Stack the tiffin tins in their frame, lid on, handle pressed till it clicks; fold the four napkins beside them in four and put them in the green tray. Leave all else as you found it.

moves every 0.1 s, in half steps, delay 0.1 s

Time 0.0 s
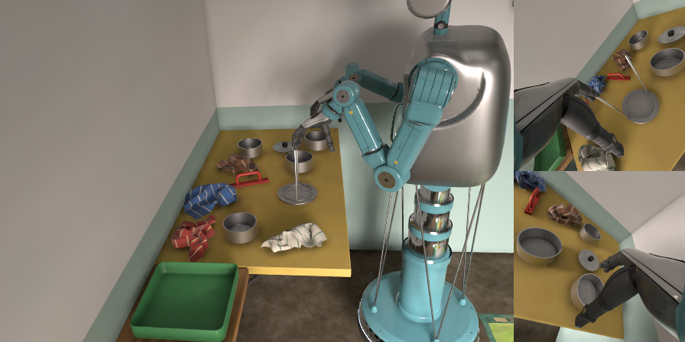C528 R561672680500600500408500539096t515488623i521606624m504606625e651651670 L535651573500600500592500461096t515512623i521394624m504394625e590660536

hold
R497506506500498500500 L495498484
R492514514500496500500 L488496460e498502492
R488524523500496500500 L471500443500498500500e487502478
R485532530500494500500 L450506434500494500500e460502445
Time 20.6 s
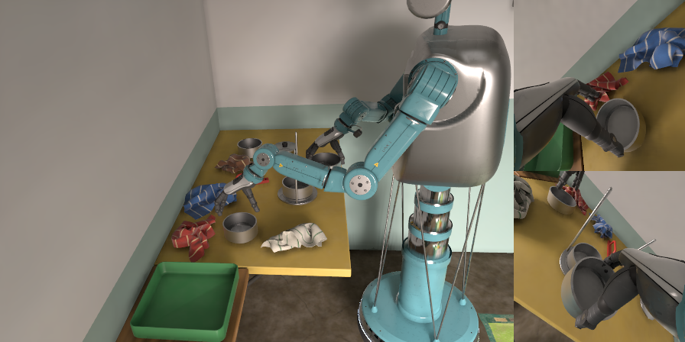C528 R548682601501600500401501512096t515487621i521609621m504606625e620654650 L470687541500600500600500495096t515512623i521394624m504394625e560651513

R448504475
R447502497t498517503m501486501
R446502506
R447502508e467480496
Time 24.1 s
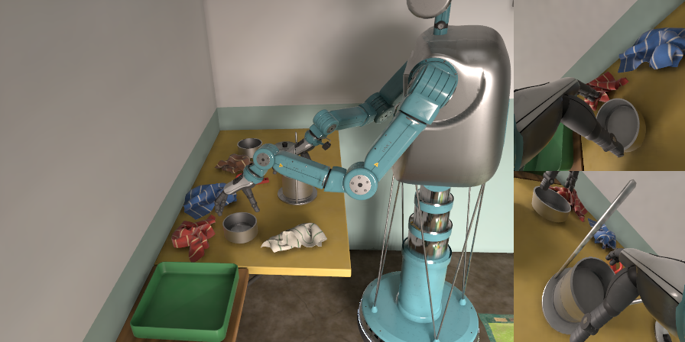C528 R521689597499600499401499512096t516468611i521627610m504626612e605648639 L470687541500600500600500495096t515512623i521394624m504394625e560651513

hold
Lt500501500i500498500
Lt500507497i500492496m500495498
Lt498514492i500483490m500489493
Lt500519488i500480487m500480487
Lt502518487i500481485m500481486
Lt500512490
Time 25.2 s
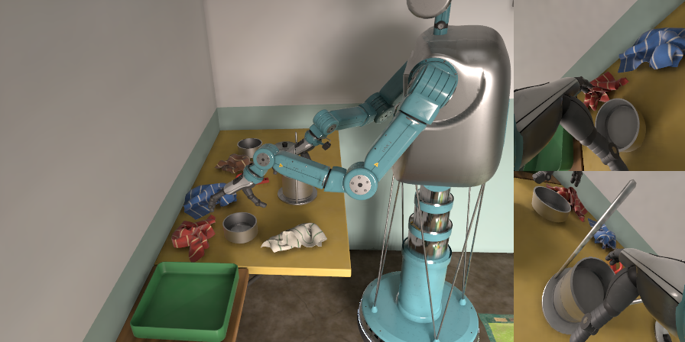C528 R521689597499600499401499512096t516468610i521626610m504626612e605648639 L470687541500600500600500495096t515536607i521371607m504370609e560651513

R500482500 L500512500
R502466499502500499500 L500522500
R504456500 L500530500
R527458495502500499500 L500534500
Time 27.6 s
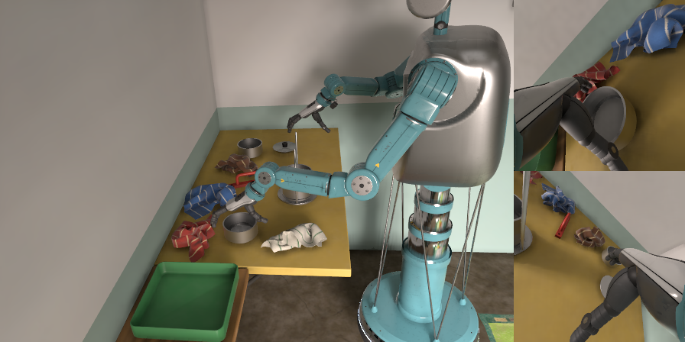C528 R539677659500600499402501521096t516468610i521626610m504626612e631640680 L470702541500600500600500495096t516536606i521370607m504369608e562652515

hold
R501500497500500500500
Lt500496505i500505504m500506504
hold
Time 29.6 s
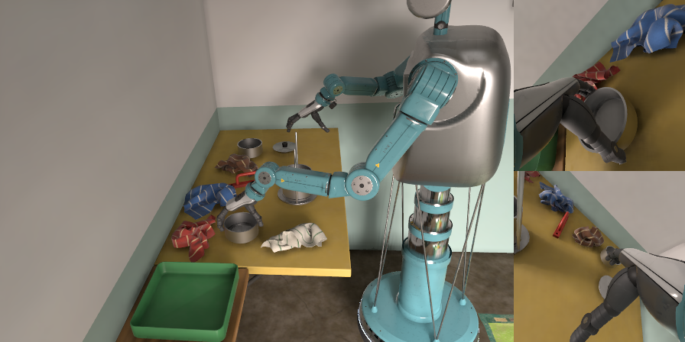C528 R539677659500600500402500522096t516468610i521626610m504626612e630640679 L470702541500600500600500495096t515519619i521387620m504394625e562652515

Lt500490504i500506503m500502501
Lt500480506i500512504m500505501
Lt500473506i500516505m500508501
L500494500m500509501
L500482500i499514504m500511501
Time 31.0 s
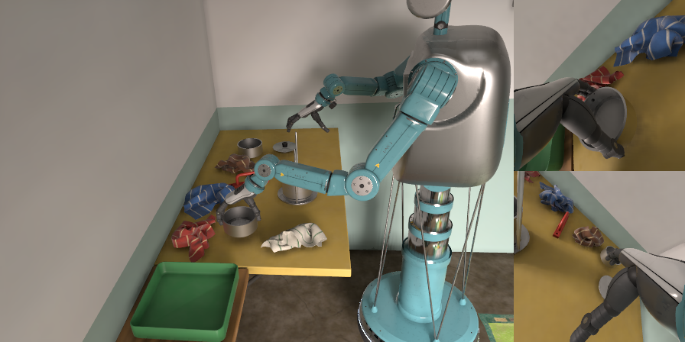C528 R539677659500600500402500522096t516468610i521626610m504626612e630640679 L470696541500600500600500495096t516514621i521391622m504394625e562652514

L548440502
L563436505
L579444507
L588458511
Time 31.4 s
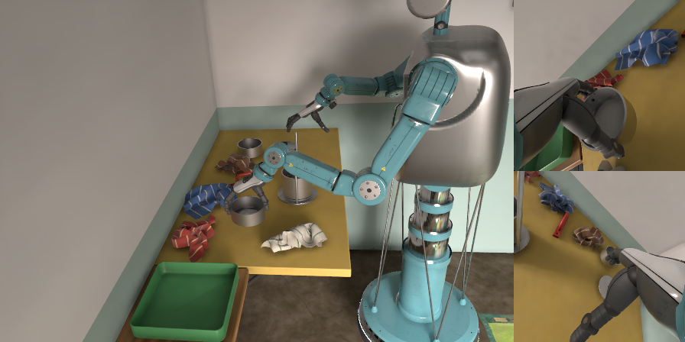C528 R539677659500600500402500522096t516468610i521626610m504626612e630640679 L479685542499600500600501495096t516514621i521391622m504394625e567655511

L594470514
L597478515t499481503i500515504m501512501
L598482516
L596484517e554512482
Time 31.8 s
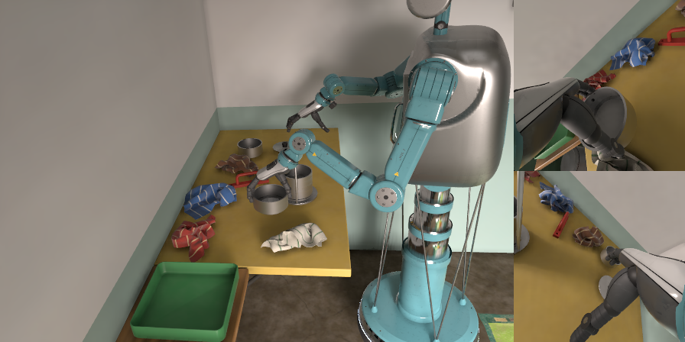C528 R539677659500600500402500522096t516468610i521626610m504626612e630640679 L499677544499600500600501495096t516514622i521391622m504394625e580660509

L595486523e544506472
L595488527e544506481
L593490536e543506498
L589490545e527504495
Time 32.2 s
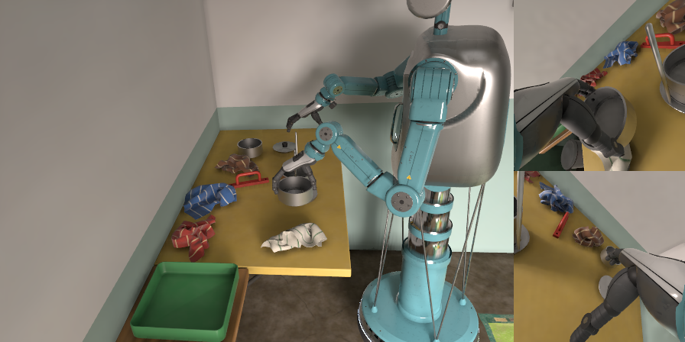C528 R539677659500600500402500522096t516468610i521626610m504626612e630640679 L519674548499600500600501495096t516513622i521391621m504393625e591662505

L582492556501504497500e517504506
L574494563499508498500e519506524
L567494574500508500500t498483503m500514502e518508543
L558496579500508500500
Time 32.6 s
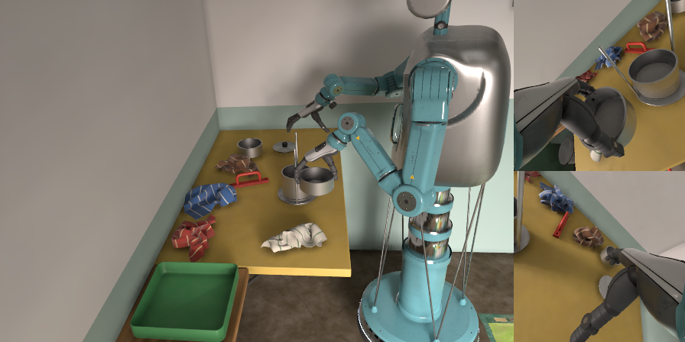C528 R539677659500600500402500522096t516468610i521626610m504626612e630640679 L537672559500600500600500492096t516513622i521391621m504393625e596663507

L542498582501506497500
L525498585501504497500
L508498584
L495500577e468492556
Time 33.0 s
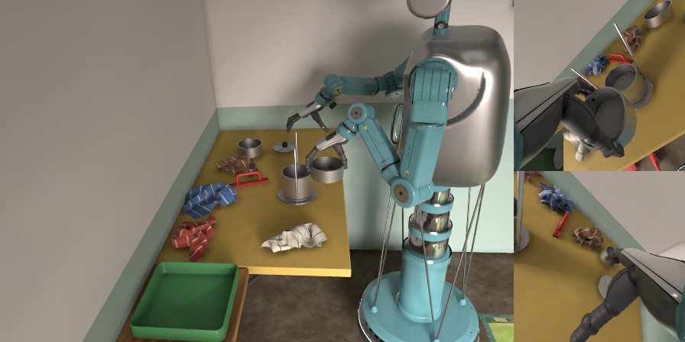C528 R539677659500600500402500522096t516468610i521626610m504626612e630640679 L546672577500600500599500488096t515513622i521391621m504393625e598664520

L480502572e442488539
L467502562e430484532
L455502538e445486521
L450502518e462490511
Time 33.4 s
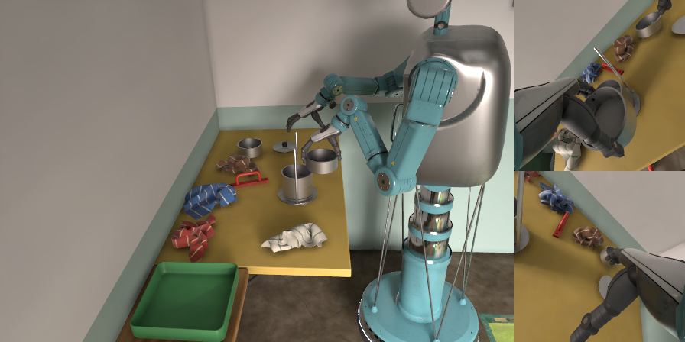C528 R539677659500600500402500522096t516468610i521626610m504626612e630640679 L543672593500600499599500488096t515513622i521391621m504393625e588661530

L447502508
L445502505
L445502505
L447502505
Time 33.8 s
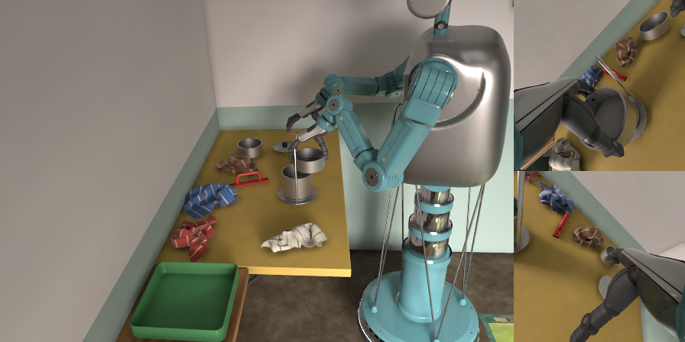C528 R539677659500600500402500522096t516468610i521626610m504626612e630640679 L531673596501600500599499488096t515513622i521391621m504393625e580659533

L457502507
L470500504t499485502i499516504m500516501
L485500502
hold
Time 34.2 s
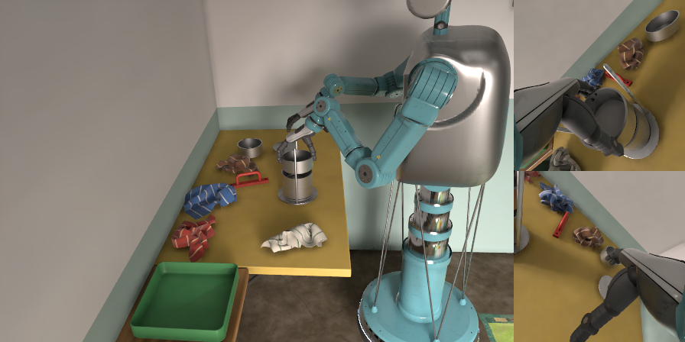C528 R539677659500600500402500522096t516468610i521626610m504626612e630640679 L522673597501600500599499488096t516512622i521391621m504392626e576657535

hold
Lt497487502i500518505m501518502
L500500500501500502500
L502504499504500502500
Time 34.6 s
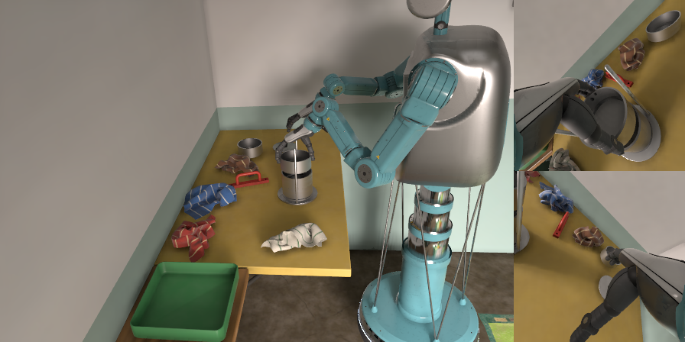C528 R539677659500600500402500522096t516468610i521626610m504626612e630640679 L522673597500600500599500488096t516512623i521389621m504391625e575657535

L503508498507500500500
L503510498509500499500e502504480
L502510499509500499500e497504476
L502506499505500501500e498502485
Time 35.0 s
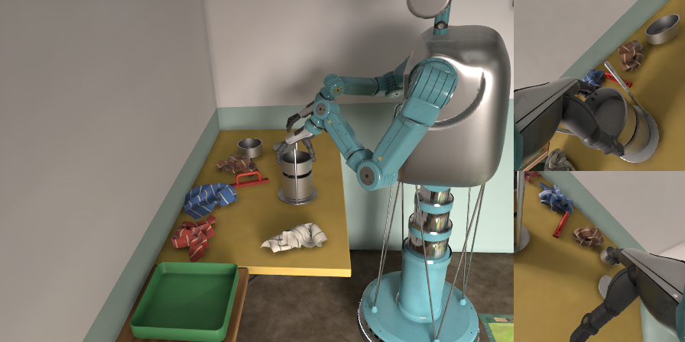C528 R539677659500600500402500522096t516468610i521626610m504626612e630640679 L522675597500600504599501488096t516512622i522390621m504392625e576658532

hold
hold
hold
L500504500
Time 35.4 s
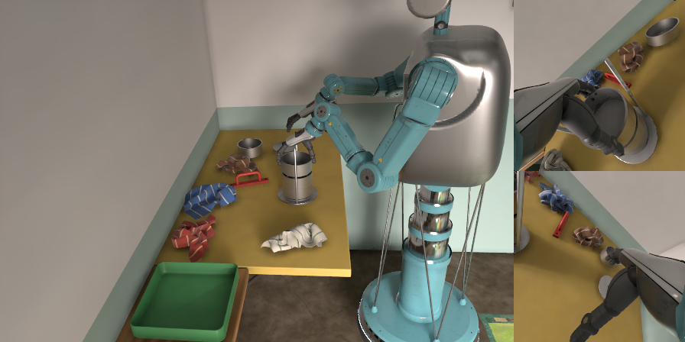C528 R539677659500600500402500522096t516468610i521626610m504626612e630640679 L522676597499600507599502488096t516512622i522390621m504392625e576658530

L500510500e492498491
L500512500e485496486
L498512501e486496488
hold
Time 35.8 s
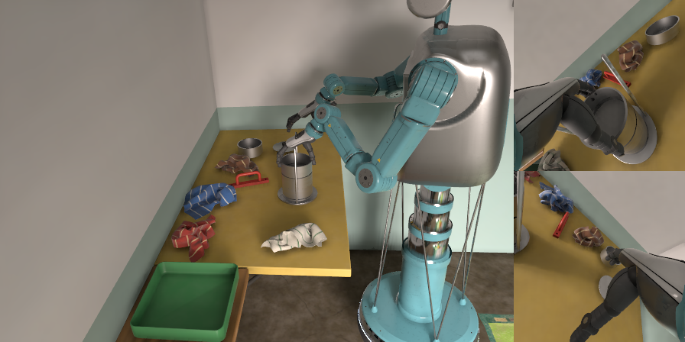C528 R539677659500600500402500522096t516468610i521626610m504626612e630640679 L522678597499600507599502488096t516512622i522390621m504392625e575658528

Li499519505
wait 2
Lt499493501i499509503m501509501
Lt500499500i501500500m500500501
Lt500501500i500499500m500499500
Lt500502500i500499499m500498499
Li500499499m500498498
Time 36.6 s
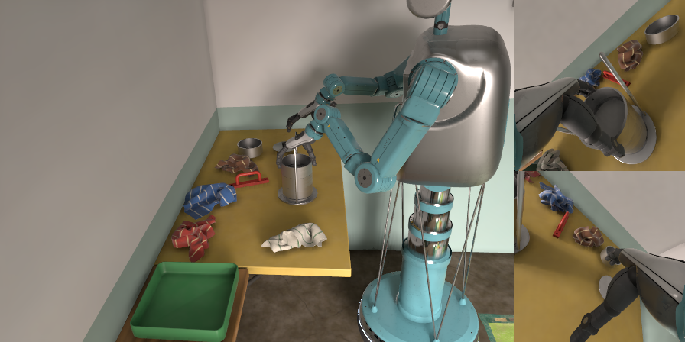C528 R539677659500600500402500522096t516468610i521626610m504626612e630640679 L522678597499600507599501488096t516515622i522387620m504390626e574657528

Lt500501500i500498498m500497498
Lt500506497i500490493m500493495
L500502500t499514491i500484487m500490492
Lt501518488m500485488
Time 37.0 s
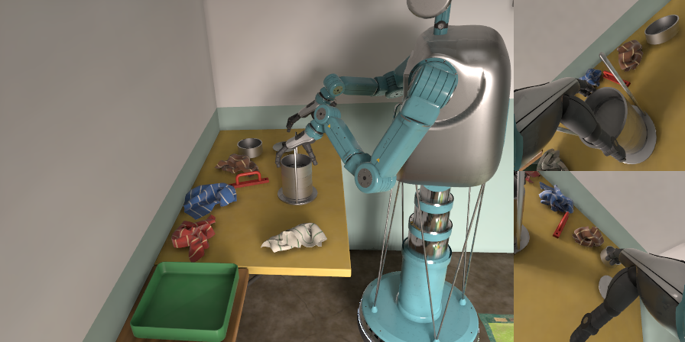C528 R539677659500600500402500522096t516468610i521626610m504626612e630640679 L522678597499600507599502488096t516519620i522382616m504385622e574657528

Lt500512490i499491493m500490491
Lt498505495
Lt499500499
Li500501501
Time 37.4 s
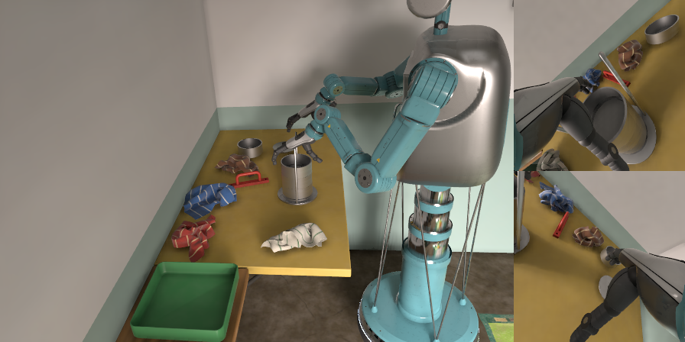C528 R539677659500600500402500522096t516468610i521626610m504626612e630640679 L522678597499600507599502488096t515534610i521370607m504373612e574657528

Li500502502
Li500503503
Li500503503
hold
L500494500497500499500
L497482499495500499500
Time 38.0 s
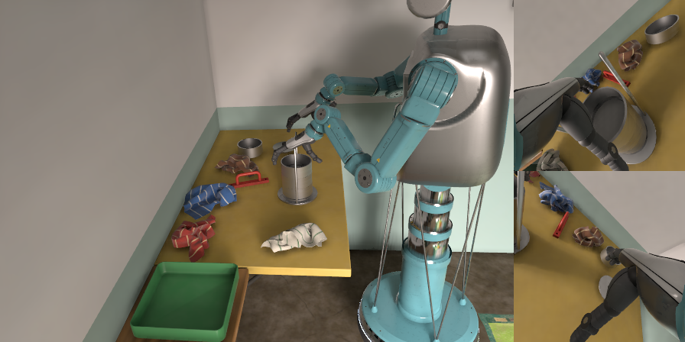C528 R539677659500600500402500522096t516468610i521626610m504626612e630640679 L522678597499600507599502488096t515533610i521373610m504373611e574657527

L500470500493500500500
L504460500491500501500
L528466497493500500500
L565482492
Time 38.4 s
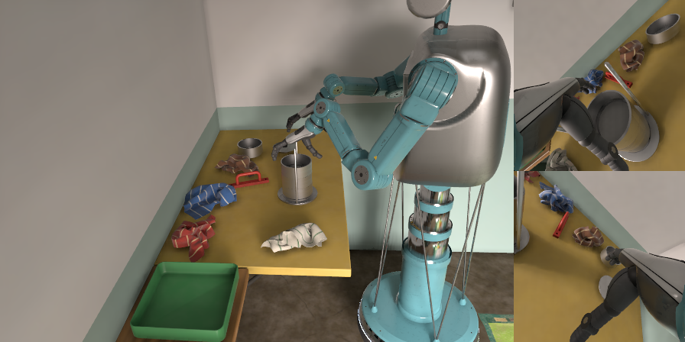C528 R539677659500600500402500522096t516468610i521626610m504626612e630640679 L522673597499600502599501488096t515533610i521374610m504373611e572656531

L592494487
L598498484e542518485
L583504467e536518470
L555512440e531516442
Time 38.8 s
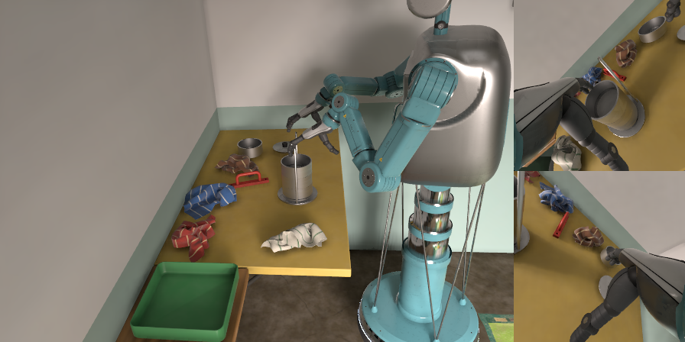C528 R539677659500600500402500522096t516468610i521626610m504626612e630640679 L539670594499600501599501488096t515533610i521374610m504373611e579659529

L523516417
L499514408499502498500
L480514407499504498500
L460512412499506498500
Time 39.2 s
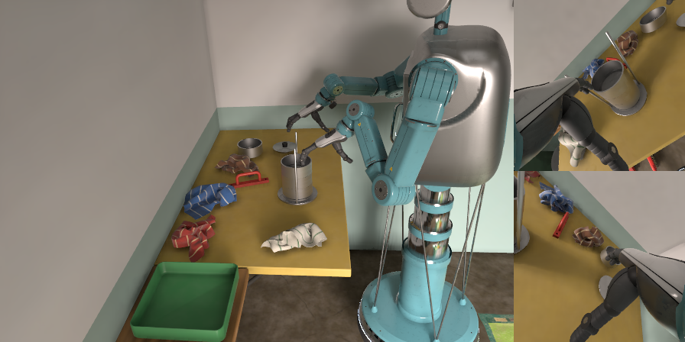C528 R539677659500600500402500522096t516468610i521626610m504626612e630640679 L546673578500600501599500487096t515533610i521374610m504373611e584661513

L445508419497508499500e485476407
L438506423498510501500e480470412
L434506428500512500500e482464415
L432508431500514500500e483460420
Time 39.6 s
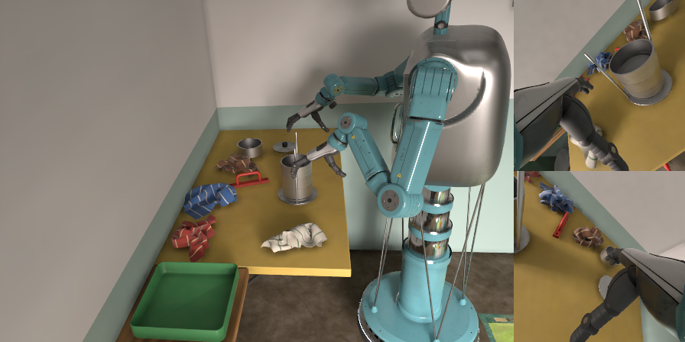C528 R539677659500600500402500522096t516468610i521626610m504626612e631640679 L535675560500600500598500481096t515533610i521374610m504373611e582657493

R500500500 L426506434501516502500e482456427
L423506436501518502500
L420504440500520500500
L417504447500524500500
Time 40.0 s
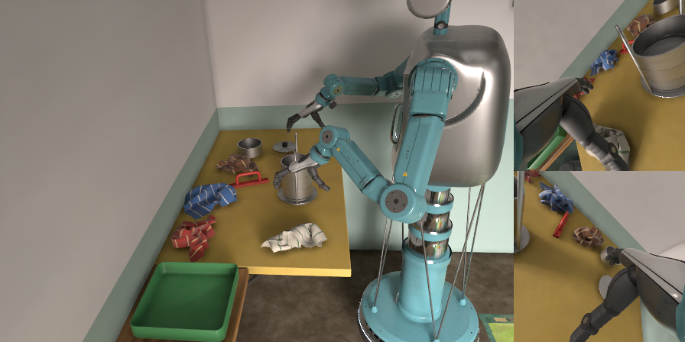C528 R539677659500600500402500522096t516468610i521626610m504626612e631640679 L519676546500600500595500470096t515533610i521374610m504373611e578648477

L423502457501522502500
L441502467501516502500
L463502480500510500500
L483500491
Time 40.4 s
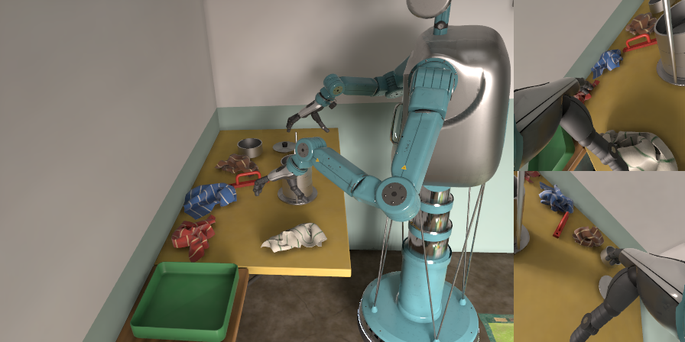C528 R539677659500600500402500522096t516468610i521626610m504626612e630640679 L504677537500600500589500455096t515533610i521374610m504373611e572639470

hold
hold
hold
hold
hold
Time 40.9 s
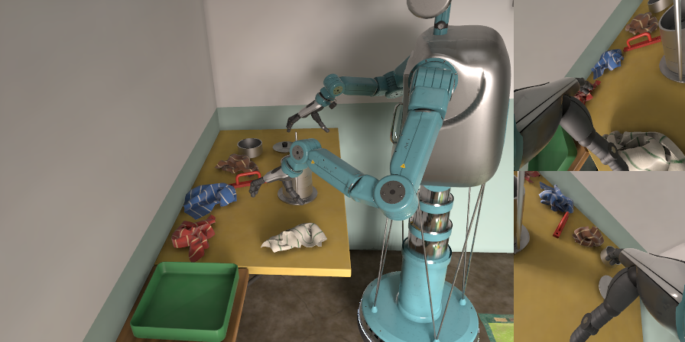C528 R539677659500600500402500522096t516468610i521626610m504626612e630640679 L502677536500600500589500454096t515533610i521374610m504373611e571639470

L501502502
hold
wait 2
B502497502
B510489510
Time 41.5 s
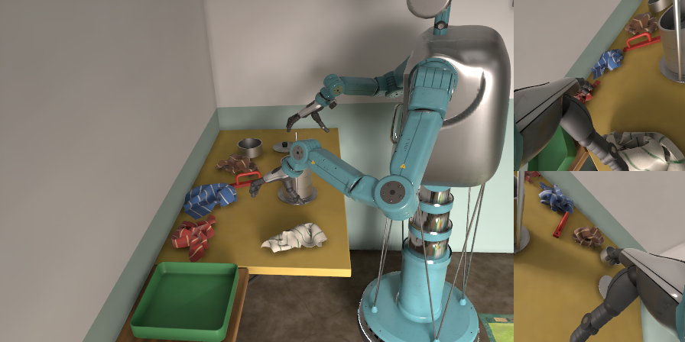C528 R539677659500600500402500522096t516468610i521626610m504626612e630640679 L502677536500600500589500454096t515533610i521374610m504373611e571639470

B520477519
B529467527
B535461533
B536460535
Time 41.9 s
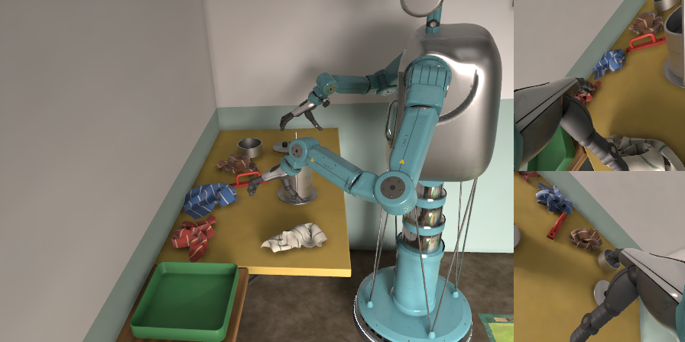C528 R530677665500600500401500517096t516468610i521626610m504626612e621640690 L500677540500600500591500458096t515533610i521374610m504373611e572639478

B534462533
B529468528
B521477520
B510488510
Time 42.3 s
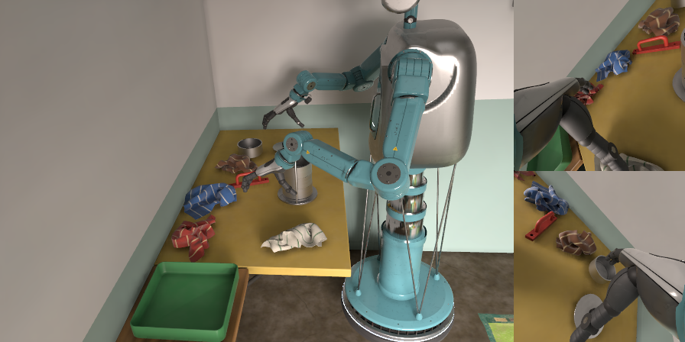C528 R513677676500600500400500507096t516468610i521626610m504626612e600640709 L495677548500600500595500468096t515533610i521374610m504373611e574639494

hold
hold
hold
hold
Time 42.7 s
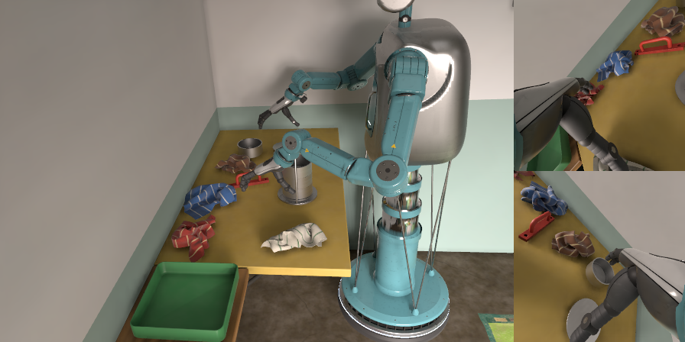C528 R510677677500600500400500505096t516468610i521626610m504626612e597640712 L495677549500600500595500470096t515533610i521374610m504373611e574639496

hold
hold
hold
R500508500e501514495 L500506500
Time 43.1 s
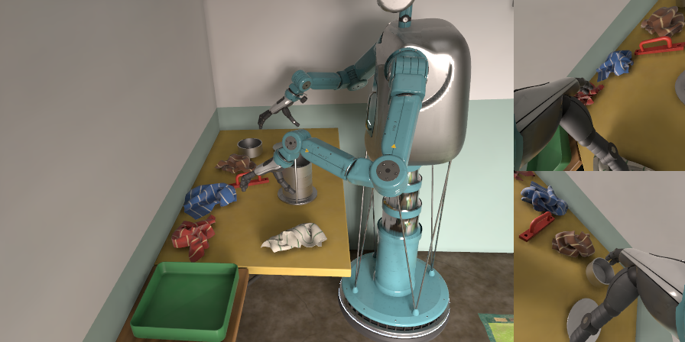C528 R510677677500600500400500505096t516468610i521626610m504626612e597640712 L495677549500600500595500470096t515533610i521374610m504373611e574639496

R500522500e504538486 L500522500e499520498
R500538500e504560479 L500540500e496534498
R500546500e504568479 L500546500e496540498
R500544500e500566481 L500542500e496540498
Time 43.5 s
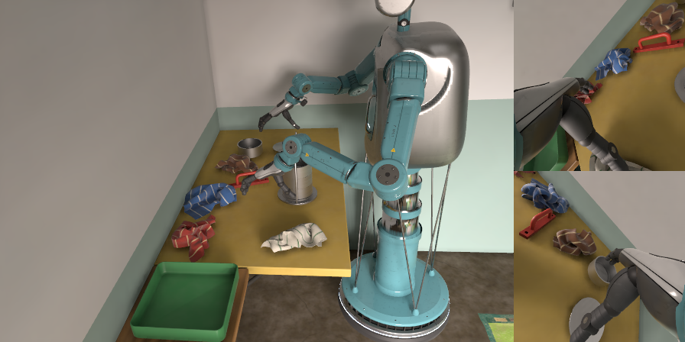C528 R510681677500600500400500505096t516468610i521626610m504626612e598647710 L495682549500600500595500470096t515533610i521374610m504373611e574643496

R500530500e500556484 L500530500e495532496
Re500534484 L500514500
hold
hold
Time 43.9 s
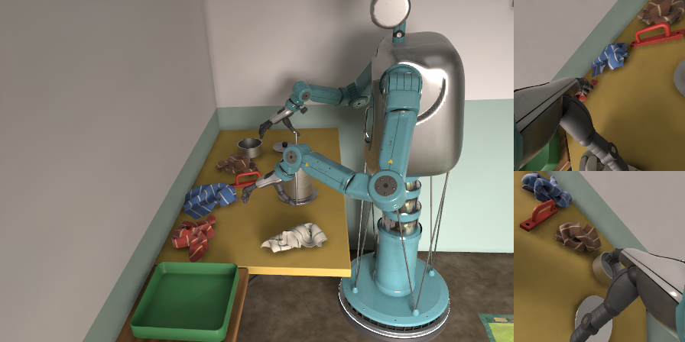C528 R510688677500600500400500505096t516468610i521626610m504626612e598659706 L495688549500600500595500470096t515533610i521374610m504373611e573649495

hold
hold
R479502508500504500500
R455502518500508500500
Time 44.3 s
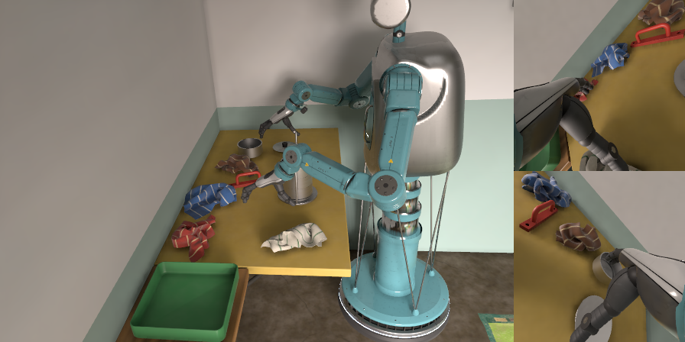C528 R510688677500600500400500505096t516468610i521626610m504626612e598659706 L495688549500600500595500470096t515533610i521374610m504373611e573649495

R434500525500510500500
R422500530500512500500
R418502530501514502500
R416506531501514502500
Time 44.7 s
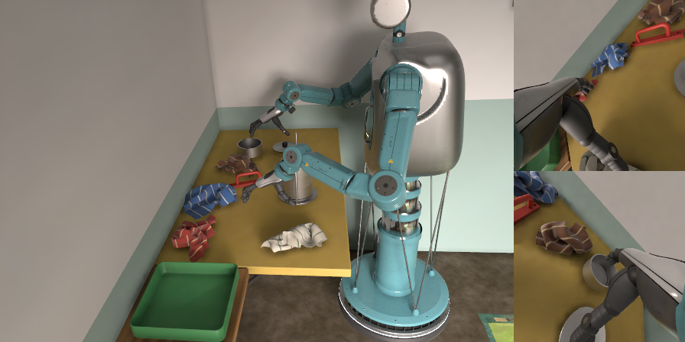C528 R498688682501600500401501512096t516468610i521626610m504626612e588656702 L495688549500600500595500470096t515533610i521374610m504373611e573649495

R417508533501514502500
R423514531501512502500
R447526520501508502500
R476540510501504502500
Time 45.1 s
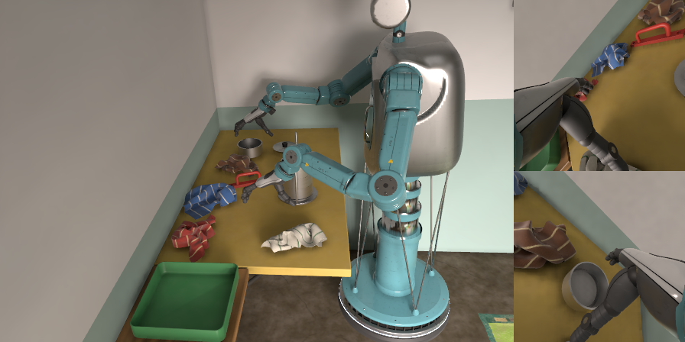C528 R480690689501600500402501522096t516468610i521626610m504626612e575650696 L495688549500600500595500470096t515533610i521374610m504373611e573649495

R493546504
R498544501
R500536500
R500526500
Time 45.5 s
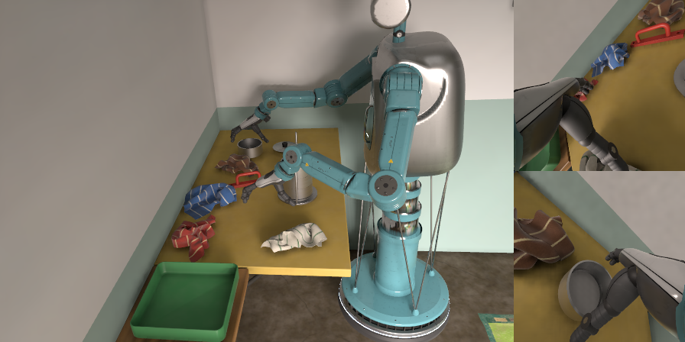C528 R477699690500600500403500524096t516468610i521626610m504626612e573650693 L495688549500600500595500470096t515533610i521374610m504373611e573649495

R500512500
hold
R500500500
Rt500505504i500496504m500495504
hold
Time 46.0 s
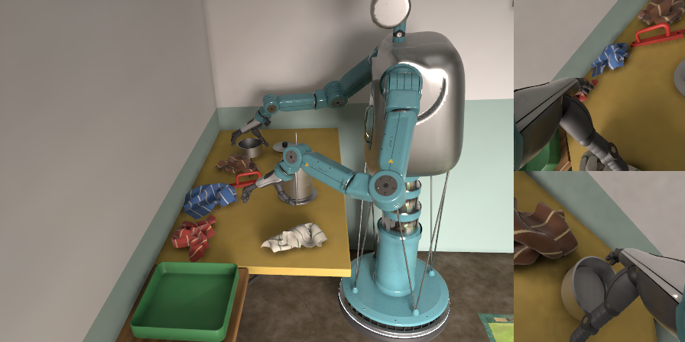C528 R477702690500600500403500524096t516468610i521626610m504626612e573650692 L495688549500600500595500470096t515533610i521374610m504373611e573649495

Ri500495504m500495504
Ri500494504m500495504
Ri500494504m500495503
Rt499501501i500495504m500495504
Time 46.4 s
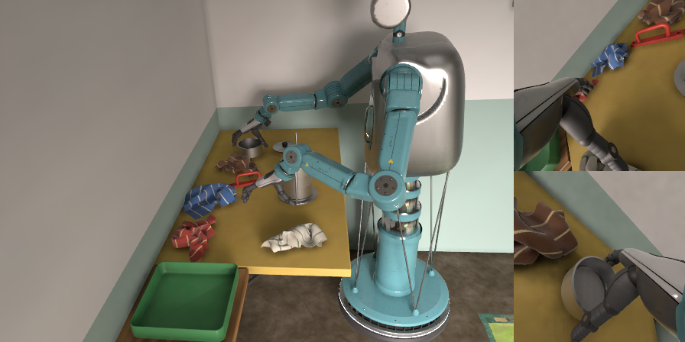C528 R477702690500600500403500524096t516473614i521621615m504621616e573651692 L495688549500600500595500470096t515533610i521374610m504373611e573649495

Rt499502501i500495503m500495503
Rt500503502i500495503m500496503
Rt500504502i500494503m500495503
Rt500504502i500496503m500496503
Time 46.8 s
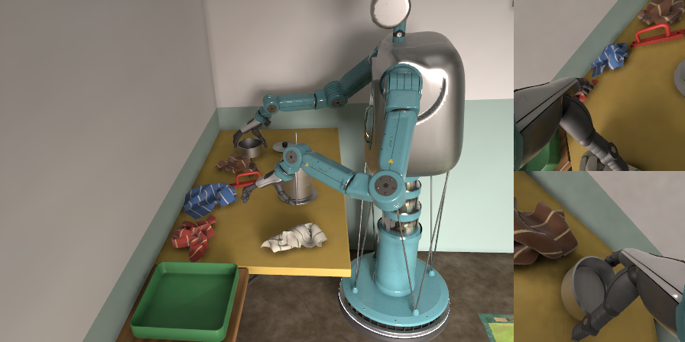C528 R477702690500600500403500524096t515475616i521614619m504615620e573651692 L495688549500600500595500470096t515533610i521374610m504373611e573649495

Rt500505503i500501499m500495503
Ri500503498m500495502
Rt500501501m500495502
Rt500498498m500495501
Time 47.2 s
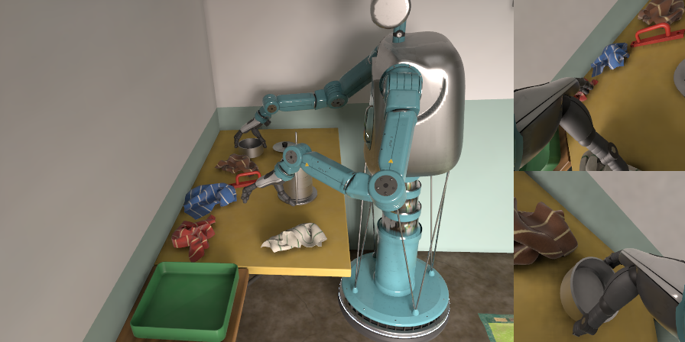C528 R477702690500600500403500524096t515480619i521613620m504609624e573651692 L495688549500600500595500470096t515533610i521374610m504373611e573649495

Rt500497498m500496501
Rm500501500
Rt500509504i500497501m500499500
Rt500517506i500492503m500497501
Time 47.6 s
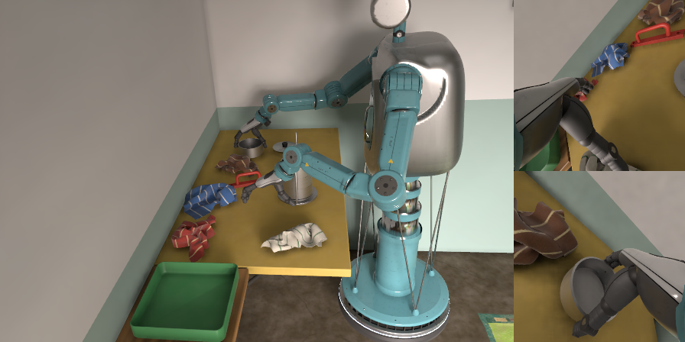C528 R477702690500600500403500524096t515478617i521615619m504605625e573651692 L495688549500600500595500470096t515533610i521374610m504373611e573649495

Rt500523507i500488504m500494501
Rt500518504m500492501
Rm500491501
R500496500m500490501
